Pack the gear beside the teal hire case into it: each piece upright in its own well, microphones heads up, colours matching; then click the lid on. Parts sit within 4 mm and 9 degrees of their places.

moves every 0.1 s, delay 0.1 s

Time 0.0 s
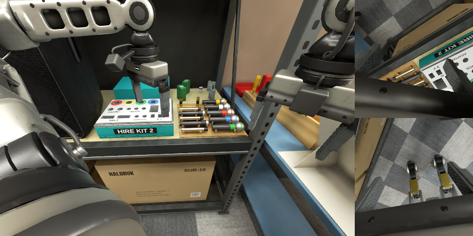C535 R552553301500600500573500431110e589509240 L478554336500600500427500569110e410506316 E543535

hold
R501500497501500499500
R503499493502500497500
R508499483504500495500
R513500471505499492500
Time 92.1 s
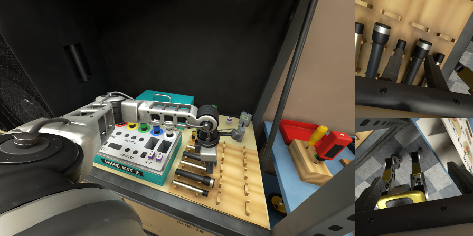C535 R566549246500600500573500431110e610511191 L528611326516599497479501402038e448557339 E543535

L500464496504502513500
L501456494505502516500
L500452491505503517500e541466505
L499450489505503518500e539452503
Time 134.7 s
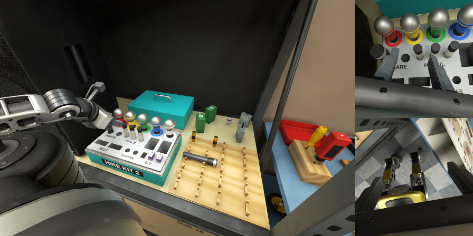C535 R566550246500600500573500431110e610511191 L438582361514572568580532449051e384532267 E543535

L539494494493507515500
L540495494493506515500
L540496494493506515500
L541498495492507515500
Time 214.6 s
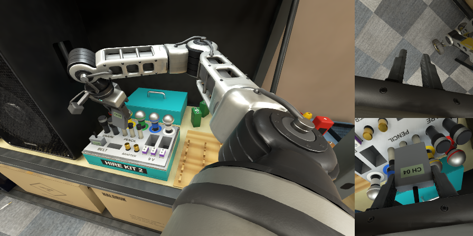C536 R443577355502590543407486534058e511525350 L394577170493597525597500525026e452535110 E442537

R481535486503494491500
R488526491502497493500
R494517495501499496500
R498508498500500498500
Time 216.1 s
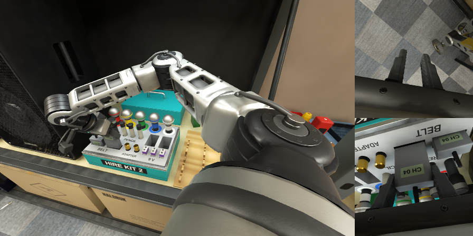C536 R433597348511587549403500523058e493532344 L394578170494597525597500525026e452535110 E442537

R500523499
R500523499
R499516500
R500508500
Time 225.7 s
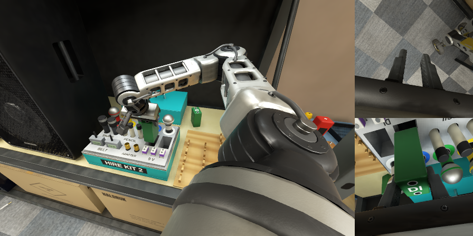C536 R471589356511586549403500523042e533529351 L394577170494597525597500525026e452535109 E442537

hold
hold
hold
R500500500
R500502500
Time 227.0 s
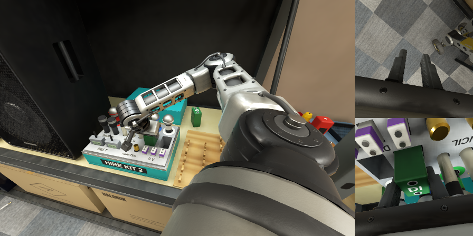C536 R471606356512586549403500523042e529534351 L394578170494597525597500525026e452535109 E442537

R500502499
hold
hold
R500499500
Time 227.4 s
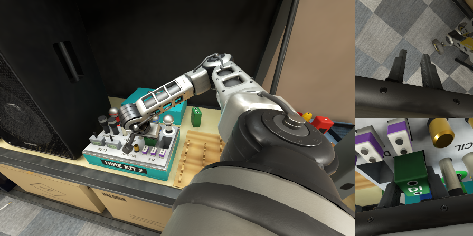C536 R471607356511586549403500523042e529534351 L394578169494597525597500525026e452535109 E442537

R500500500500500500510
R500500500500500500507
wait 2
R500500499
R500495498
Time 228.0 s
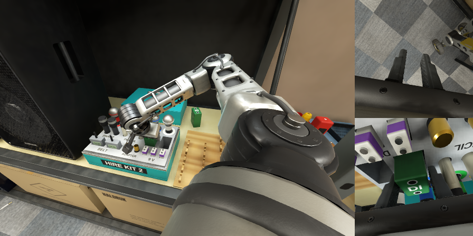C536 R471607356511586549403500523049e529534352 L394578170493597525597500525026e452535110 E442537

R500489497
R499479494
R499470493499500501510
R506465498496500502500
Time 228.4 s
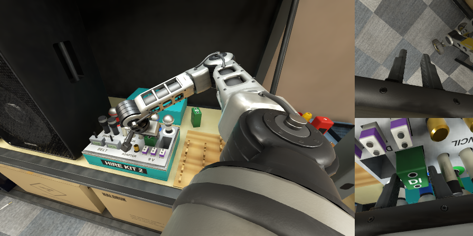C536 R470600354511587549403500523049e530532351 L394578170494597525597500525026e452535109 E442537

R515466506492500504500
R524473517488499506500
R530481527486498507500
R532487533487497507500
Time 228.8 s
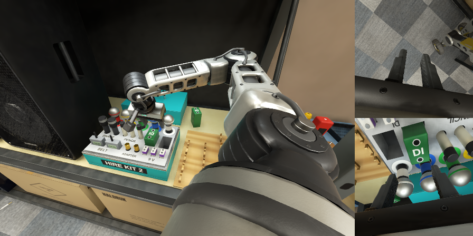C536 R477587357505592539403496522059e545532349 L394578170494597525597500525026e452535110 E442537

R533491535488496506500
R533495537489495505500
R532498537490493504500
R532502538491492502500
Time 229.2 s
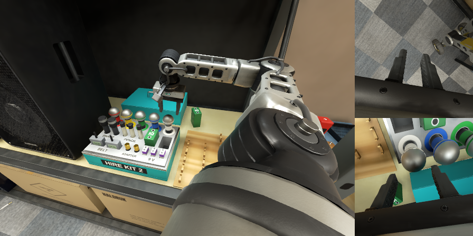C536 R493583375493598518402490517059e565537340 L394578170494597525597500525026e452535110 E442537

R532505539492491501500e504504497
R532508539494490500500e498502500
R532512538495489498500e493498504
R531515538496488497500
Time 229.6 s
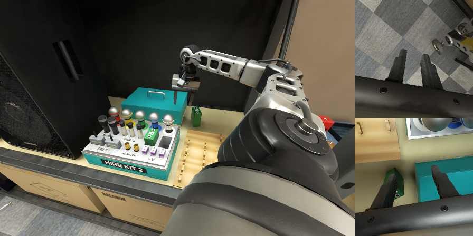C536 R507585392490599505401490504059e564537340 L394577170493597525597500525026e452535110 E442537

R531518537497488496500
R529520533499488495500
R527520527500490494500
R520515519501493495500
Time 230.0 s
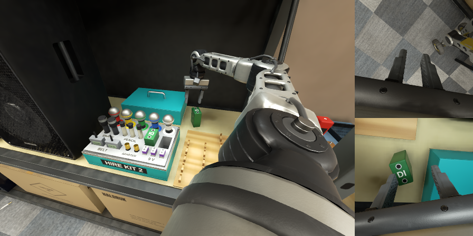C536 R519592406494600499401494488059e558535343 L394577170493597525597500525026e452535109 E442537

R512509511502496497500
R505505505
hold
R500501500500500499500
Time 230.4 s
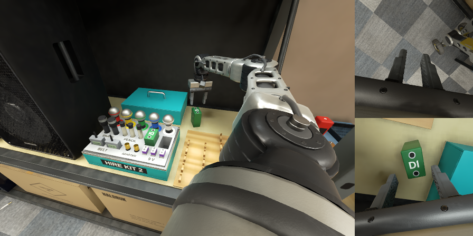C536 R526597411499600500402499482059e555535345 L394577170493597525597500525026e452535110 E442537

R500500500
hold
R500502500
R499511499500501500500
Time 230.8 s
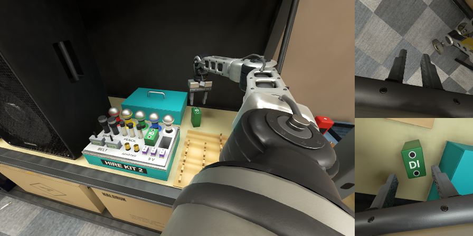C536 R526597411500600500402499482059e554535345 L394577170494597525597500525026e452535110 E442537

R499521498500502499500
R499526499
R500527500
R500520500e496500502
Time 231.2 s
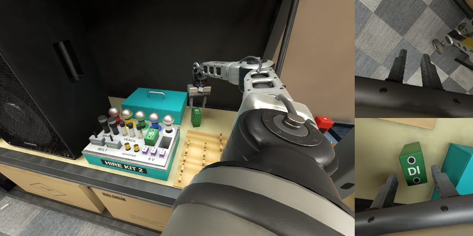C536 R525605411500600500401500483059e553536346 L394577170494597525597500525026e452535110 E442537

R500511500e498499501
R500505500e499500501
Re500500501
hold
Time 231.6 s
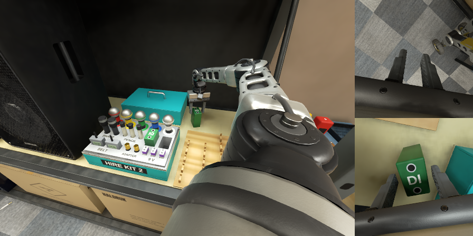C536 R526611411500600500401500483059e552537347 L394578170494597525597500525026e452535110 E442537

R500500500500500500460
R500500500500500500460
R500500500500500500460
R500500500500500500490
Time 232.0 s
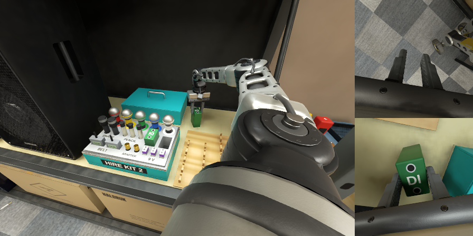C536 R525611411500600500401500484042e552537347 L394577170494597525597500525026e452535110 E442537

R500500500500500500490
R500500500500500500490
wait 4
R500496500
R499492498500501500500
R496483488500505500500
R492476476500510500500
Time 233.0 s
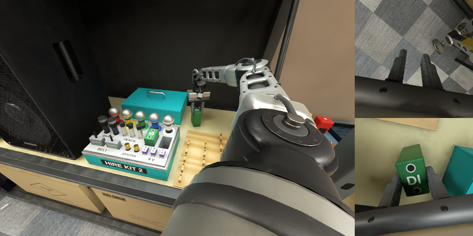C536 R525610410501600500401501484042e552536346 L394577169494597525597500525026e452535109 E442537

R489471465500513499500
R487471457499515499500
R485473454499515500500
R485476452499513500500
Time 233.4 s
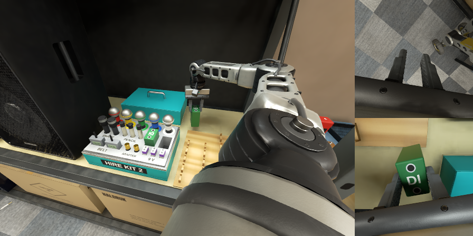C536 R520597394502600500400502506042e567538338 L394577170494597525597500525026e452535109 E442537

R484477451499511500500e515508488
R482479452499510500500e511508491
R479481452499508500500e505503496
R475484453499506500500
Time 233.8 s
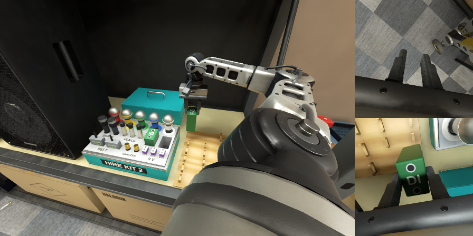C536 R514589375502600499402502521042e572540335 L394577170494597525597500525026e452535109 E442537

R468489457500504501500
R462494463500502501500
R458499473500500501500
R457503483500498501500
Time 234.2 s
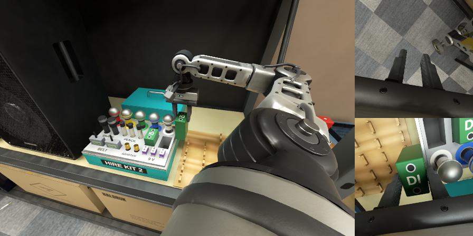C536 R500584357501600500404501527042e568538337 L394577170493597525597500525026e452535110 E442537

R466504490500496501500
R479503496
R490501499500498501500
hold
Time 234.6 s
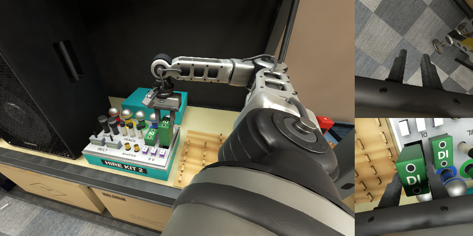C536 R486586352500600500403500524042e558535344 L394577170494597525597500525026e452535109 E442537

hold
hold
R500500499499500500500
R500502499
R500506499
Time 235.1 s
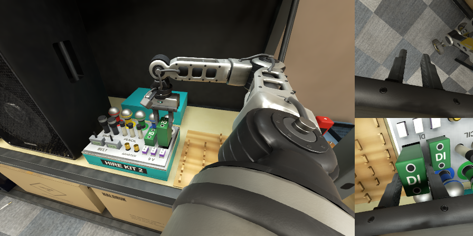C536 R485586352500600500403500523042e557535344 L394577170494597525597500525026e452535109 E442537

R501510499
R501517499
R500523500
R500527500
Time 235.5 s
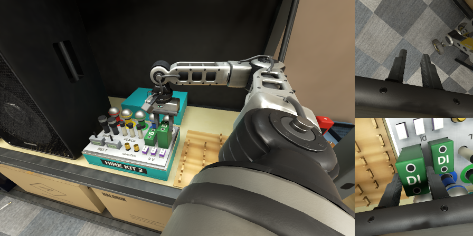C536 R485592352500600500403500523042e557535344 L394577170494597525597500525026e452535109 E442537

R500525500
R500517499
R500508500
R500502500
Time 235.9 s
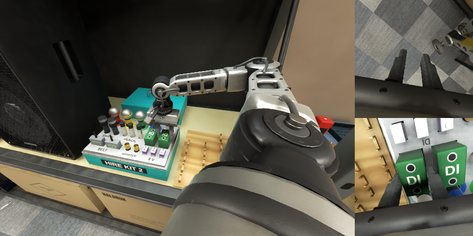C536 R485603351500600499403500523042e556536344 L394577169494597525597500525026e452535109 E442537

hold
hold
R500500500500500499510
R500500500500500499507
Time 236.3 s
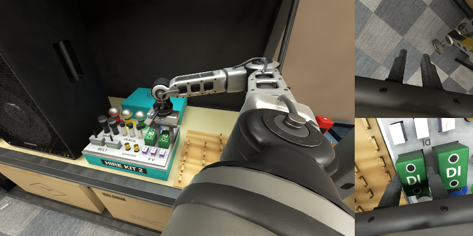C536 R485604352500600499403500523049e556536345 L394577170494597525597500525026e452535109 E442537

R500500499500500500500
hold
R501497500
R501492500
